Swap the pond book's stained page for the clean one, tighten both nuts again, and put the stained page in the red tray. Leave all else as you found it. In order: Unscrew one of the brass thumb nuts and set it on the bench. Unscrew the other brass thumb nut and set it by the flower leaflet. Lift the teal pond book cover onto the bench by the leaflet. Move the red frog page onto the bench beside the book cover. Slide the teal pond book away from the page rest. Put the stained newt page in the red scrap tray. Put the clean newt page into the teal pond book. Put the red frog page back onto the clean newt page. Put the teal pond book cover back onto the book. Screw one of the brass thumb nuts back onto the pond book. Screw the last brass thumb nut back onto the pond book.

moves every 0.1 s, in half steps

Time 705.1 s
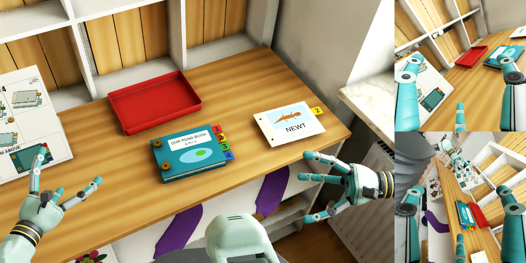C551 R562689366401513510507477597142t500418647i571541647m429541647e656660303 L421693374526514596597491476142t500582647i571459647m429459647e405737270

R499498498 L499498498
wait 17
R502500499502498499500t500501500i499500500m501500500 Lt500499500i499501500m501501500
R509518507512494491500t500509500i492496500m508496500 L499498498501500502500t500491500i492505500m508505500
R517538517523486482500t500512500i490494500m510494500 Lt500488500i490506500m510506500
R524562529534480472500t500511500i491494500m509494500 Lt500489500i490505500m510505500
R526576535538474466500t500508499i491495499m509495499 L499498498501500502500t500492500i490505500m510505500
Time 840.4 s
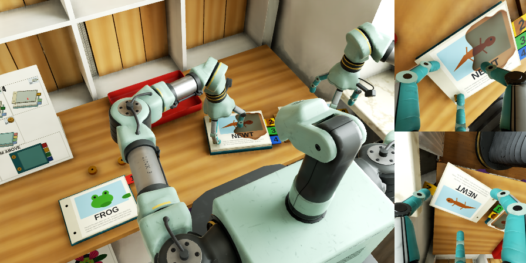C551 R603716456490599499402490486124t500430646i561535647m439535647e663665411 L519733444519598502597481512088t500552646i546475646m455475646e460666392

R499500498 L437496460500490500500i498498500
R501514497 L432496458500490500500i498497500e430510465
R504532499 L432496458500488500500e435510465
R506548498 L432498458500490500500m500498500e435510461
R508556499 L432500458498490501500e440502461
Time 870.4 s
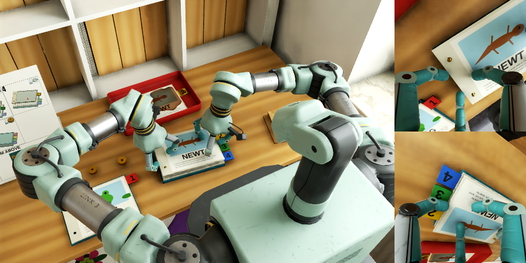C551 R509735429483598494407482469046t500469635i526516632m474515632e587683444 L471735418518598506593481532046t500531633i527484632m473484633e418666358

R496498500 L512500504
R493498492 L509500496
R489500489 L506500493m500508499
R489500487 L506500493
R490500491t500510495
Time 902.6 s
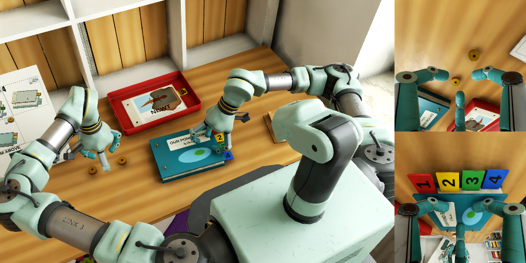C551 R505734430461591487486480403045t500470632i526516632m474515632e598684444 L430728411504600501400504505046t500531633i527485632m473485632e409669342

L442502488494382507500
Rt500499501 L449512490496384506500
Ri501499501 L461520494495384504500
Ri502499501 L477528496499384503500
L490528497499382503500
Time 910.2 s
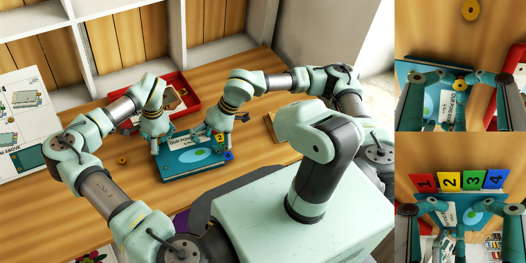C551 R505734430461591488485481403046t500468633i527516633m474515633e598684444 L468735428500600500413500550020t500518630i516491630m484491630e429669371

L501500497500638500500
L499500498500638500500
L499500498500638500500
Rt500498501 L499500498500638500500
Ri504499502 L499500498500638500500
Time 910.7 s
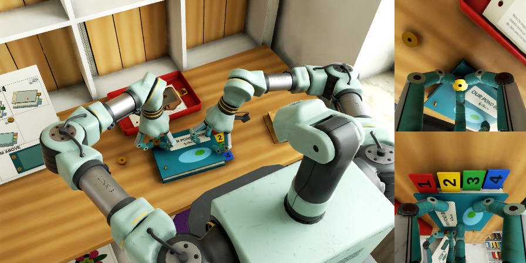C551 R506734430461591488485481403046t500468633i527516633m474515633e598684444 L468735429500600500509500600020t500518630i516491630m484491630e429662371

Rt500498502 L499500498500638500500
L499500498500636500500
Rt500499502 L499500498500636500500
L499500498500638500500
L499500498500638500500
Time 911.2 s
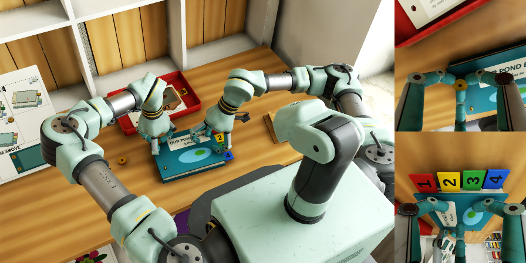C551 R506734430461591488485481403046t500469633i527516633m474515633e598684444 L468735429500600500590500543020t500518630i516491630m484491630e430657372

Ri504498502 L499500498500638500500
Rt500499501 L499500498501638502500
L499500498501638502500
L499500498500638500500
Rt500500501 L499500498498636501500i486510490m516507490
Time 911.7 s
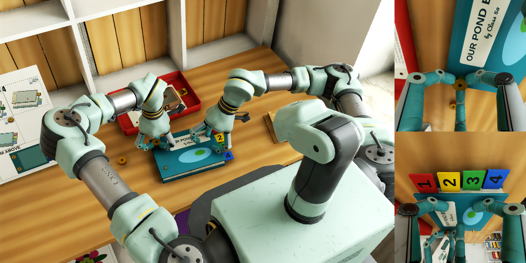C551 R505734430461591488485481403046t500468633i527516633m474515633e598684444 L468735428500600500583500444020t500518630i516491630m484491630e431652373

L499500498498638501500
Ri504498501 L500500500500628500500
L500500500500588500500
Ri504497501
Rt500500501
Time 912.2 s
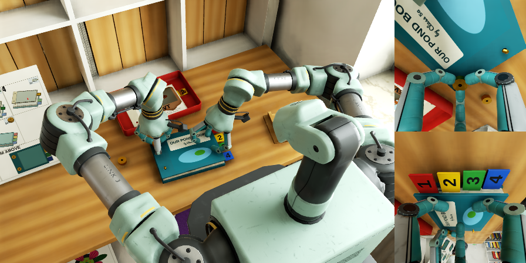C551 R505734430461591488485481403046t500469633i527516633m474515633e598684444 L468735428500600500518500402020t500518630i516491630m484491630e432650373

hold
Rt500500501
Rt500500501 Lt500493496i489507493m511505493
Lt500498499i496502498m504502498
L501500497500486500500t500501500i501500500m499500500
L501500497500446500500t500502500i502499500m499499500
Rt500500501 L501500497500402500500t500503500i502499500m498498500
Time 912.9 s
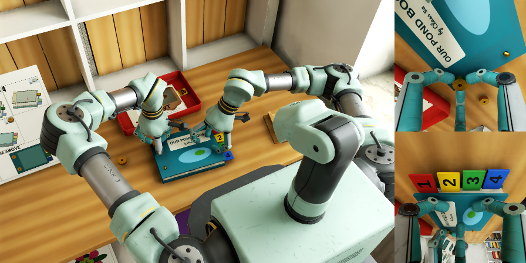C551 R505734430461591488485481403045t500469633i527515633m474515633e598684444 L468735428500600500533500406025t500520630i518490631m482490631e432650373

L500500500502372499500t500503500i502499500m498499500
L500498500502362499500i502499500m498499500
L501496497502362499500t500502500i502499500m498499500e492526497
L501496497500362500500t500502501i502498501m498499501
L501496497500362500500m498499501
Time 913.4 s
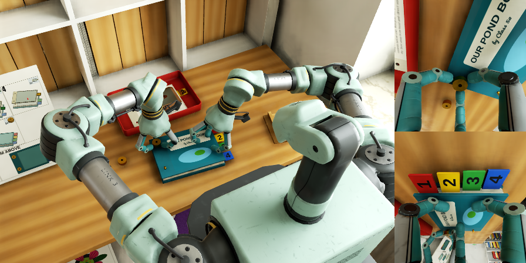C551 R505734430461591488485481403045t500470633i527515633m474515633e598684444 L468735428500600500598500480031t500524631i521489631m480488631e431654373

L500496500500362500500t500502502
Rt500499501 L500498500500362500500i501499501m499499501
L499498498500362500500m499499501
Ri503499502 L501498497500362500500
L501496497502364499500
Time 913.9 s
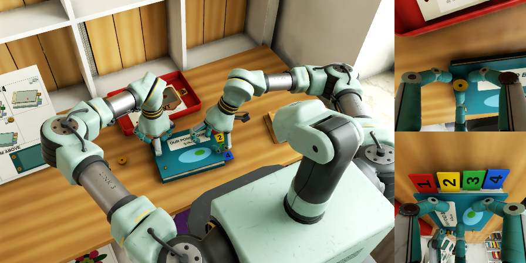C551 R505734430461591488485481403045t500470633i527515633m474515633e598684444 L468735429500600500567500574034t500526633i522487632m478487632e430658372

L501496497502364499500
L499498498500364500500
L499498498500362500500
L500498500500362500500
L502496499500362500500
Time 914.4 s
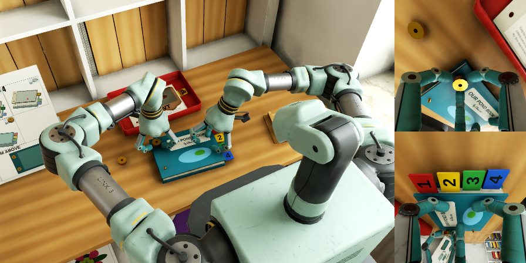C551 R505734430461591488485481403045t500470633i527515633m474515633e598684444 L468735428500600500471500596034t500526633i522487632m478487632e429663371

L502496499500362500500
L501498497500362500500
Rt500498502 L501498497500362500500
L501498497500362500500e501536497
L500496500500362500500
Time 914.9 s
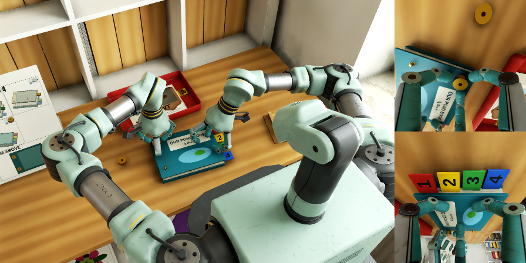C551 R505734430461591488485481403045t500470633i527515633m474515633e598684444 L468734428500600500403500523034t500526633i522487632m478487632e428669370

Rt500498501 L500498500500362500500
L500498500500364500500
L502498499500364500500
Ri503500501 L501496497500364500500
L501496497500362500500
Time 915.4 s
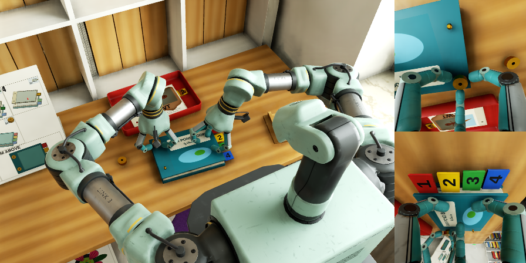C551 R505734430461591487486481403045t500469633i527515633m474515633e598684444 L468734429500600500423500436034t500526633i522487632m478487632e429676370

L501498497500372500500
L502498499500412500500
L500498500
Rt500497502
Ri503500502
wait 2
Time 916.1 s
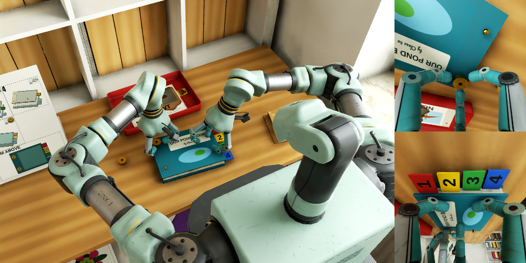C551 R505734430461591488486481403045t500469633i527515632m474515633e598684444 L468734429500600500472500404034t500525633i522487632m478487632e430681370

Lt500498500
Lt500494500i496502500m504503500
L501498497500504500500
Li496502500m504503500
L501498497500512500500t500501500i500501500m501500500
Ri503501502 L500498500500550500500t500496496i492505495m508504495
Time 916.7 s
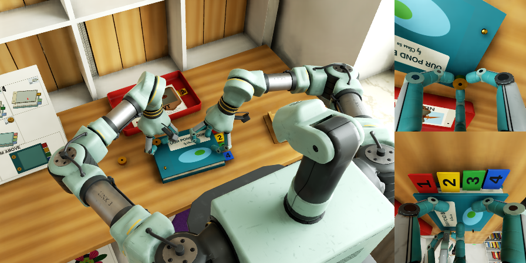C551 R505734430461591488486481403045t500469633i527515632m474515633e598684444 L468734428500600500468500405026t500521633i518490632m482490633e430680370

L500498500500592500500t500489493i485509489m515509489
L500498500500624500500t500491494i487507491m513507490
L499496498500634500500t500491495i487508491m514507491
L499496498500638500500t500490494i486509490m515507489
L499496498500638500500t500489493i485510488m517508488
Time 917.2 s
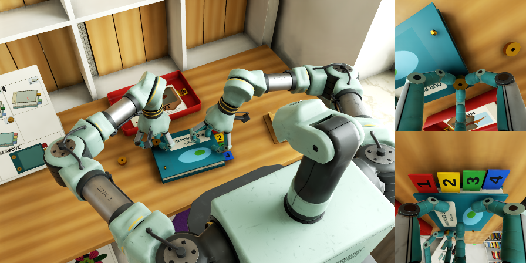C551 R505734430461591488486481403045t500469633i527515632m474515633e598684444 L468734428500600499405500469021t500519631i516490631m484491631e429674370

L501496497502638499500t500488492i484510487m517509486
L501496497500638500500m518509486e498474501
L501496497500638500500m517509487
L501496497500638500500t500489493i486510488m516508488
L501496497500638500500t500490494i486509489m516507489
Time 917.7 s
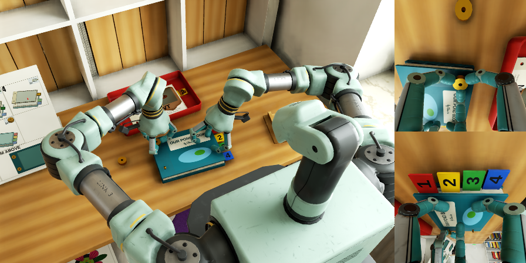C551 R505734430461591488486481403045t500469633i527515632m474515633e598684444 L468734428500600500425500566021t500519631i516491631m484492631e428668371

L501496497500638500500i487509490m515507489
Ri503501503 L501496497500636500500t500491494
L501496497500636500500i488509490m514506490
L501496497500638500500t500491495i488508491
L501496497500638500500
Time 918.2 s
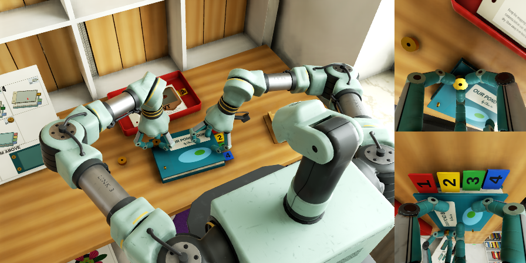C551 R505734430461591487486481403045t500469633i527515633m474515633e598684444 L468734428500600500508500600021t500519631i516491631m484492631e429661371

L501496497500638500500
Rt500497501 L501496497500638500500
L501496497500638500500
Ri503502502 L501496497500638500500
L501496497500636500500
